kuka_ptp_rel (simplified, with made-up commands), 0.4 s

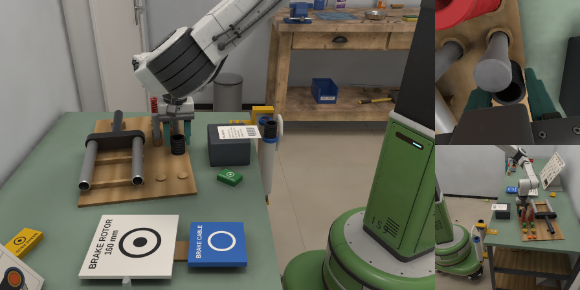R joints -8 58 110 96 -54 -77 5, 556 -299 46, 0 0 -100, -97 24 0, 45. Torso joints 597. Base. Camera 840 590 558, -36 -79 -49, -91 42 0

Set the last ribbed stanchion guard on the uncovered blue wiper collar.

GRIP(29.7)
